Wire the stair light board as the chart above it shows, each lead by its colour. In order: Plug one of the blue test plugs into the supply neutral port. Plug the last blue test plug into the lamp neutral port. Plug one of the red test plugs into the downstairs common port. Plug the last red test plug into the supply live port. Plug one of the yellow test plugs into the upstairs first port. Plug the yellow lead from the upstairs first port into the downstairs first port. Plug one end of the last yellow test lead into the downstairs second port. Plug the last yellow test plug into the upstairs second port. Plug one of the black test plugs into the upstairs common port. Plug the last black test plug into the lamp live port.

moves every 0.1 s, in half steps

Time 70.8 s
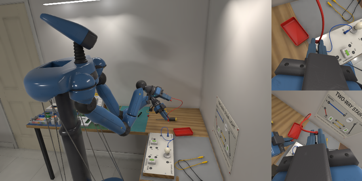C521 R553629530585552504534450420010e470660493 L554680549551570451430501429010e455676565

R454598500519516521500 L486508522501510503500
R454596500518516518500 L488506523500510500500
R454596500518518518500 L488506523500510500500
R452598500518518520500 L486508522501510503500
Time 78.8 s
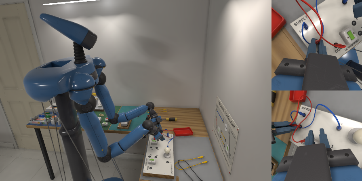C521 R538697511546577543536528411019e442680458 L539707540532582453418499443010e444679562

L494534500504502506500
L494532500
L494530500503500508500
hold
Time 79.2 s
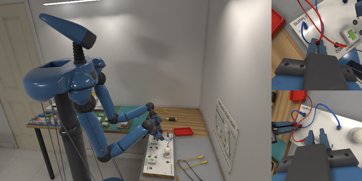C521 R538697511546577543536528411019e442680458 L539708540532582453417500444010e444679562

hold
hold
L495528496
L497528492
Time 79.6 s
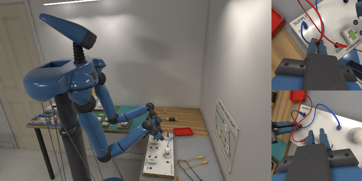C521 R538697511546577543536528411019e442680458 L540708540532583453418500443011e444679561

hold
hold
L494526498
L492526499
hold
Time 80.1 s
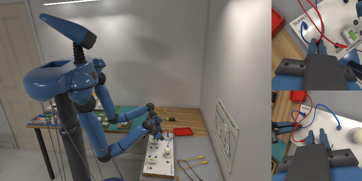C521 R538697511546577543536528411019e442680458 L540709540532582453418500443010e444679561

hold
hold
L490528502
L487530505
L487530505
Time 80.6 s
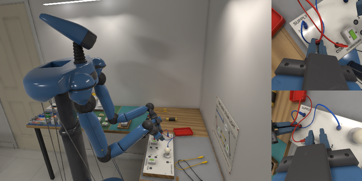C521 R538697511546577543536528411019e442680458 L539709540533582453418500443010e443679561

hold
L488530502504502510500
L491530501
hold
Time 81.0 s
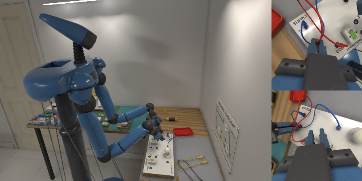C521 R538697511546577543536528411019e442680458 L539709541532582453417500444010e443679562

L491528501505500509500
hold
hold
L488530497
